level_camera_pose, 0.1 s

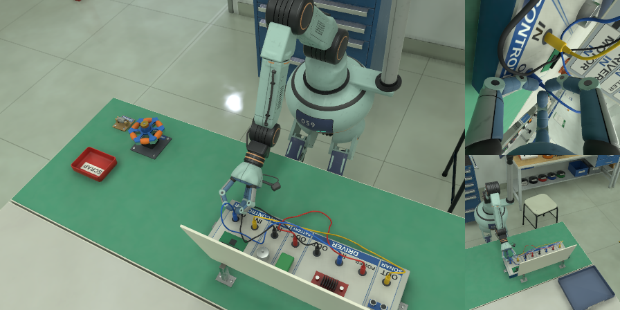R -100 1112 752, -41 53 -74, -27 -85 -46, 12, tips 0 -15 132, 12 6 132, -12 7 131. Base. Camera 1191, -7 75 66, 100 9 0
R475778438459553426473415454012t500500500i500500500m500500500 B500500500

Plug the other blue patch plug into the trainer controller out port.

R475777438459553426473415454028t500493501i507505501m493505501
